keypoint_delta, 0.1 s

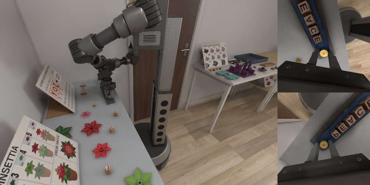R -308 594 1051, 0 100 0, -18 0 -98, 31. L -231 594 875, 0 100 0, 98 0 -18, 31. Base. Camera 1441, 1 54 84, 100 -1 0

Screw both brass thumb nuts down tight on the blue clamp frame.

R500500500489500508512500492 L500500500508500512491500489 B500500500
